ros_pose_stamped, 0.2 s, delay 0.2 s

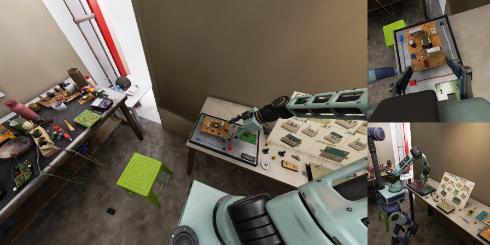R 437 68 879, 2 50 -86, 100 -1 1, 104. Base. Camera -11 162 1461, 56 22 -80, 37 -93 0
pose: {position: {x: 0.4372, y: 0.0681, z: 0.8788}, orientation: {x: -0.686, y: -0.679, z: -0.190, w: 0.179}}
gripper: {position: 0.1045}
base: {forward: 0.0000, left: 0.0000, turn_left: 0.000}

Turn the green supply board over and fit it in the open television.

pose: {position: {x: 0.4351, y: 0.0686, z: 0.8714}, orientation: {x: -0.687, y: -0.672, z: -0.199, w: 0.190}}
gripper: {position: 0.0949}
base: {forward: -0.0001, left: 0.0000, turn_left: 0.000}
